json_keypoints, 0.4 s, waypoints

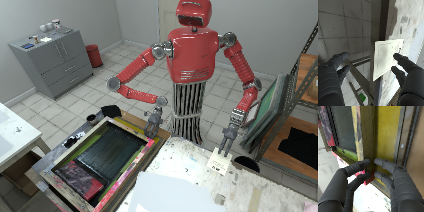R 394 -394 35, 52 -51 -69, -49 48 -73, 7, tips 19 -8 143, 18 16 147, -18 15 147, -18 -7 144. L 586 34 -8, 46 -45 -76, 54 -54 65, 105, tips 18 60 146, 18 -61 147, -18 -61 147, -18 61 146. Camera 1097 -434 946, -72 12 -68, 21 98 -5
{"right": {"points": [331.7, -333.3, 117.4, 401.1, -400.6, 45.0, 387.7, -387.4, 25.1], "thumb": [18.6, -7.7, 143.1], "index": [18.4, 15.7, 146.6], "middle": [-18.4, 15.1, 146.8], "ring": [-18.4, -6.8, 143.5]}, "left": {"points": [530.7, 88.8, 84.0, 619.3, 0.6, 32.8, 552.4, 68.1, -47.8], "thumb": [18.4, 60.1, 146.5], "index": [18.4, -60.5, 146.9], "middle": [-18.4, -60.5, 146.9], "ring": [-18.4, 60.7, 146.5]}}

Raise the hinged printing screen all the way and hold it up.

{"right": {"points": [344.7, -345.8, 113.4, 421.1, -421.9, 52.9, 392.2, -393.3, 9.7], "thumb": [17.6, -40.2, 150.7], "index": [18.4, 16.0, 146.8], "middle": [-18.4, 15.4, 147.3], "ring": [-18.4, -41.3, 151.3]}, "left": {"points": [535.1, 85.3, 81.4, 623.8, -3.1, 29.8, 556.1, 65.1, -50.8], "thumb": [18.4, 60.1, 146.9], "index": [18.4, -60.9, 146.9], "middle": [-18.4, -60.9, 146.9], "ring": [-18.4, 60.8, 146.4]}}
